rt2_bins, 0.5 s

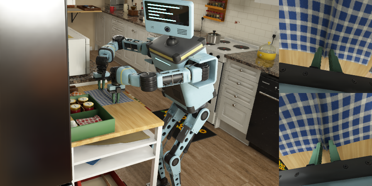R 426 -368 13, 0 -1 -100, 100 -3 0, 19. L 432 -118 13, 0 -1 -100, -100 5 0, 19. Base. Camera 1272 1506 848, -49 -78 -39, -86 51 6

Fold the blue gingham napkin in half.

0 128 128 128 129 128 128 232 128 128 127 129 129 128 232 128 128 128
